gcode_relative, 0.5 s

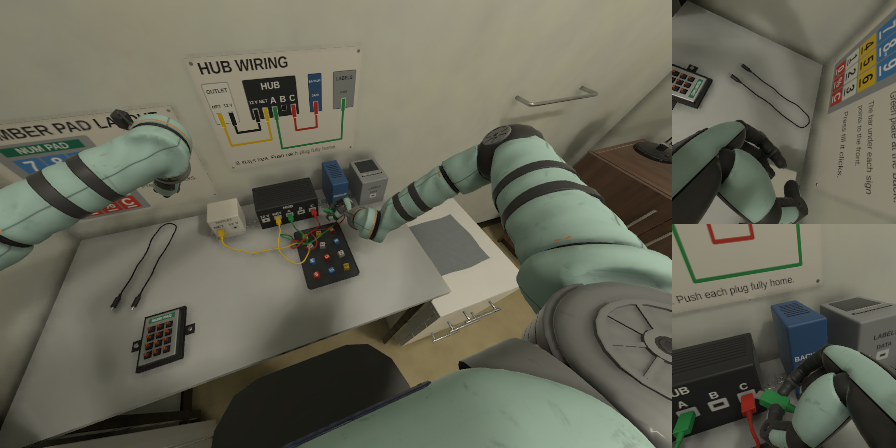R 555 -166 85, 44 66 -61, 82 -57 -3, 5, tips 15 25 91, 15 46 93, 5 37 53. L 609 179 273, 89 -9 -45, 30 -61 73, 8, tips 15 -24 91, 15 -54 91, 5 -36 62. Base. Head -19 48. Camera 107 -26 617, 58 -22 -79, -32 -95 2

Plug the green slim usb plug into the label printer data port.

T1 G91 G1 X3.2 Y-70.9 Z-0.1 A0.3 B0.7 C-18.7 S0.0
T1 M100 (thumb) -0.7 -2.5 1.5
T1 M100 (index) -0.5 1.5 1.0
T2 G91 G1 X0.0 Y-0.3 Z0.0 A0.0 B0.0 C0.0 S8.3
